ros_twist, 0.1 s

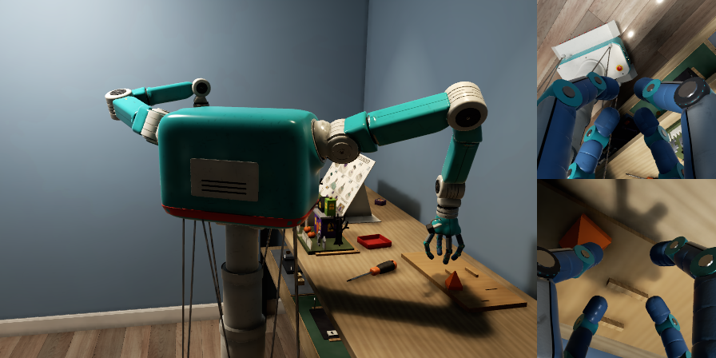R 189 -570 100, 1 1 -100, 97 23 1, 49, tips 0 -31 124, 31 0 123, 0 31 124, -31 0 124. L 381 304 358, -1 1 -100, 92 38 0, 20, tips 0 17 123, 17 0 123, 0 -17 123, -17 0 123. Base. Camera -1259 -485 658, 93 30 -23, 31 -95 0

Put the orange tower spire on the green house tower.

right_twist: {linear: {x: -0.072, y: -0.101, z: -0.025}, angular: {x: -0.01, y: 0.04, z: -0.09}}
right_gripper: {position: 0.049}
right_thumb: {thumb_x: 0.000, thumb_y: 0.000, thumb_z: 0.000}
right_index: {index_x: 0.000, index_y: 0.000, index_z: 0.000}
right_middle: {middle_x: 0.000, middle_y: 0.000, middle_z: 0.000}
right_ring: {ring_x: 0.000, ring_y: 0.000, ring_z: 0.000}
left_twist: {linear: {x: 0.000, y: 0.000, z: 0.000}, angular: {x: 0.00, y: 0.00, z: 0.00}}
left_gripper: {position: 0.021}
left_thumb: {thumb_x: 0.000, thumb_y: 0.000, thumb_z: 0.000}
left_index: {index_x: 0.000, index_y: 0.000, index_z: 0.000}
left_middle: {middle_x: 0.000, middle_y: 0.000, middle_z: 0.000}
left_ring: {ring_x: 0.000, ring_y: 0.000, ring_z: 0.000}
cmd_vel: {linear: {x: 0.000, y: 0.000}, angular: {z: 0.00}}
